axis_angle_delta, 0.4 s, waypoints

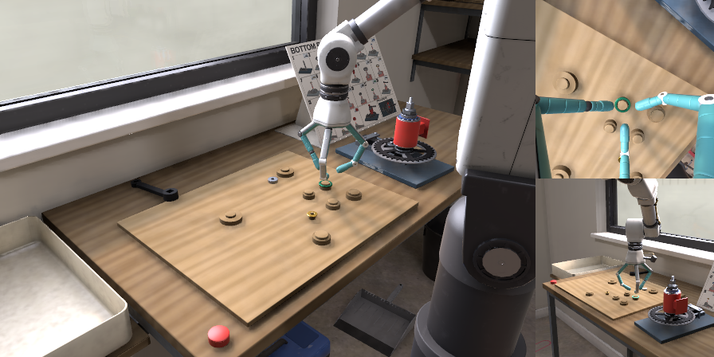R 300 -479 31, 0 0 -100, -90 43 0, 39, tips 0 -26 167, 23 13 167, -23 13 168. Base. Camera 72 459 532, 33 -82 -46, -93 -38 0

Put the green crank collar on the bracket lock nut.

position: 0.3 -0.1 -3.3; rotation: 0.07 -0.37 -0.93 0.1; gripper: 4.0; thumb: 0.0 0.0 0.0; index: 0.0 0.0 0.0; middle: -0.1 0.0 0.0
base: 0.0 0.0 0.0
